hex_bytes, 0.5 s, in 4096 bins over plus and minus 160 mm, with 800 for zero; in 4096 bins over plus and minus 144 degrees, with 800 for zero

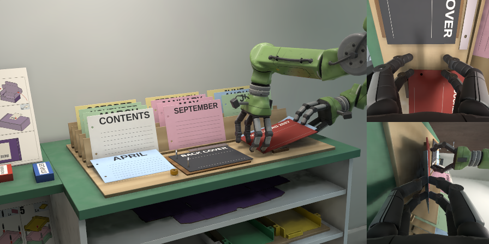R 373 379 1388, -89 24 -40, -19 -97 -17, 0, tips 18 -6 146, 18 6 146, -18 6 146, -18 -6 146. L 189 403 1261, -15 99 1, -41 -7 91, 60, tips 18 38 147, 18 -38 147, -18 -38 147, -18 38 146. Base. Camera 1257, -1 25 97, 100 3 0

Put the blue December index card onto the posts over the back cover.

80181C804800800800FFB80086579F80079576980078676280086977580080080080080080086180080080080080080080080080080080F80B800800800
